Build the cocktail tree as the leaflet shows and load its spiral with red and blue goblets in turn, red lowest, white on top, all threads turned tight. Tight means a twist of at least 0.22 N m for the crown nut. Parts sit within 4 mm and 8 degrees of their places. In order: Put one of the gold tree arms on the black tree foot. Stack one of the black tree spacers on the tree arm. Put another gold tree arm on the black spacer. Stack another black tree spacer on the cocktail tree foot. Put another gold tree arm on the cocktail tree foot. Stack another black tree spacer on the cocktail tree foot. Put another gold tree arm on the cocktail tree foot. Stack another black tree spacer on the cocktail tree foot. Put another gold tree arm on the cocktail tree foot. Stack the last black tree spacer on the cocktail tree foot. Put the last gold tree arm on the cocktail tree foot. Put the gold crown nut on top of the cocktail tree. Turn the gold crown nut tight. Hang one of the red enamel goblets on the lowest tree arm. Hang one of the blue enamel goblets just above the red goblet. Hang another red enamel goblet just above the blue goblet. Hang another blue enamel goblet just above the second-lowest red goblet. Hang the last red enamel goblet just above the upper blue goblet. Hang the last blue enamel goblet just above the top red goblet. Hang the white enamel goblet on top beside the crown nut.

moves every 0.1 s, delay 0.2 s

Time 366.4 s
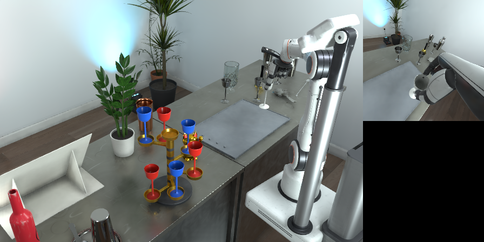C533 R609711674476597509530498595032t522529677i522600678m509564589r486561579l469560572e620629534

R457475459
R457475458
R457476458
R457477458
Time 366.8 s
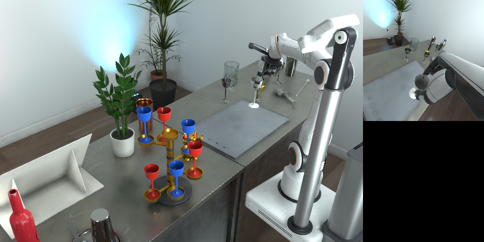C533 R589698654476597510530498595032t522529677i522600678m509564589r486561579l469560572e624631513

R457478458497498500500
R456478458
R456478459
R457479459
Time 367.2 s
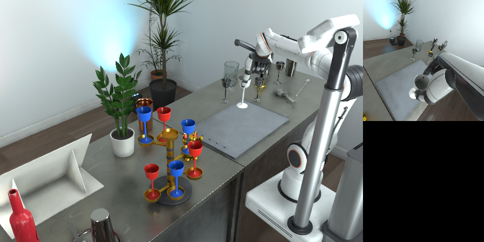C533 R573690637476597509530498595032t522529677i522600678m509564589r486561579l469560572e631632508

R457479458
R456479457
R456480458
R456480458
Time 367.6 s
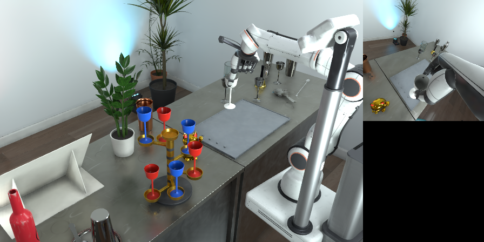C533 R552679617476597509530498595032t522529677i522600678m509564589r486561579l469560572e640633513

R456482458
R456482457
R456483457
R456484457
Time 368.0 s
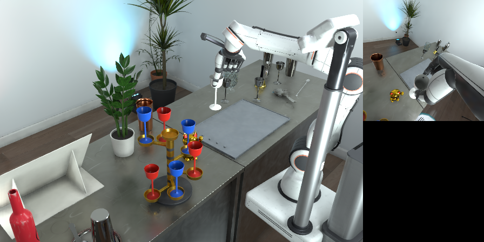C533 R536671601475597509530499595032t522529677i522600678m509564589r486561579l469560572e638631521

R456485456498498500500
R455486456
R455489456498499500500
R456493456
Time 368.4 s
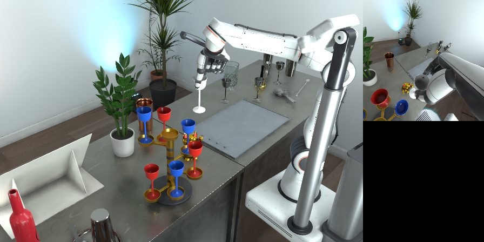C533 R514663580476597508529499596032t522529677i522600678m509564589r486561579l469560572e621629529

R457498456
R461505461
R470514469
R479520478
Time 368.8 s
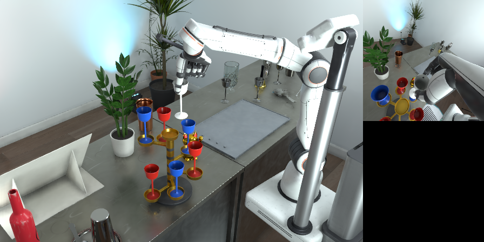C533 R497660563476597508530500596032t522529677i522600678m509564589r486561579l469560572e606630528

R489522488
R496519495
hold
R502502500
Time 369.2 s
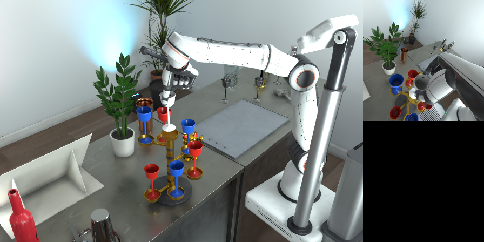C533 R487669553476597507529500596032t522529677i522600678m509564589r486561579l469560572e598632526

hold
hold
hold
hold
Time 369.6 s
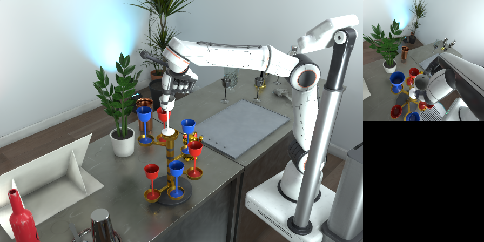C533 R487671552475597506529501596032t522529677i522600678m509564589r486561579l469560572e598632526

R502499502
hold
hold
hold
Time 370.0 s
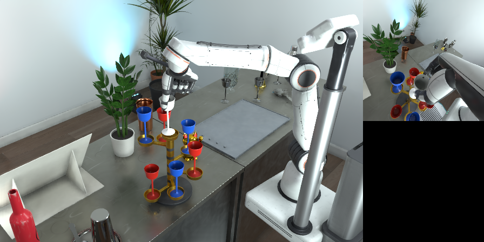C533 R487671553475597506528501596032t522529677i522600678m509564589r486561579l469560572e599632526

R505503500
R507507500
R506508500
R503508500
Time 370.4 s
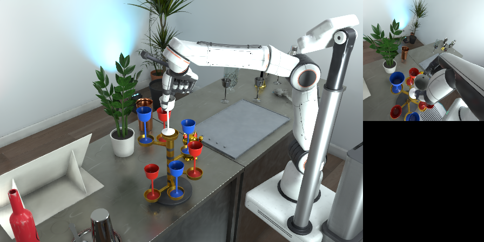C533 R488672553475597506529501596032t522529677i522600678m509564589r486561579l469560572e600631527

R502507500
R502505501
hold
hold
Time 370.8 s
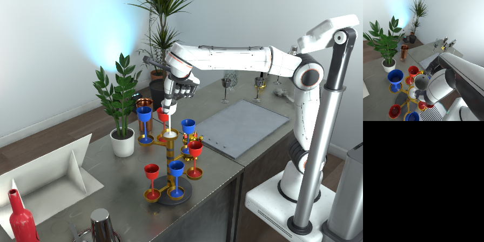C533 R489676553475597506528501596032t522529677i522600678m509564589r486561579l469560572e601631527

R501501500
hold
R501499501
hold
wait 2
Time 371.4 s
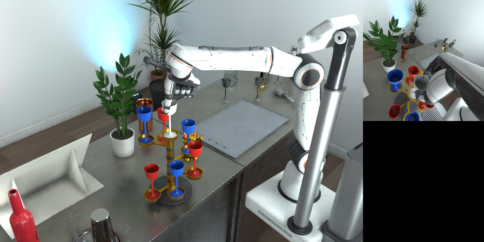C533 R489676553475597507528501596031t522529677i522600678m509564589r486561579l469560572e601631527

Rt500509499i500492499
Rt500504500i500497500
Rt500499500i501500500
Ri501501500
Rt500498500i500502500
Rt501498500i500502500
Rt501496500i500505500m500500501r500500501l500500501
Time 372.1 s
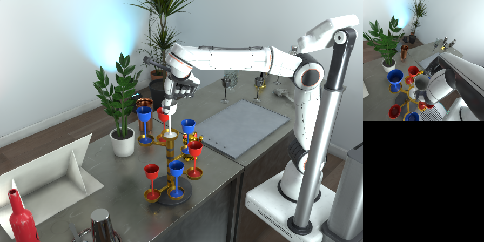C533 R489676553475597506528501596034t522527677i522601678m509564589r486561579l469560572e601631527

Rt500491500i500511500m500499507r500500504l500499502
Rt499494500m500499508r500499506l501497507
Rm500500508r500497510l502497509
Rm500500508l501499505
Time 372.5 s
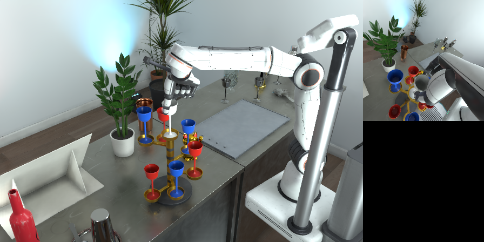C533 R489676553475597506528501596041t522523677i522607678m509563591r486561581l468560573e601631527

Rm500499508r500499503l500500504
Rm500499506r500500503
Rl500500502
Rl501499502
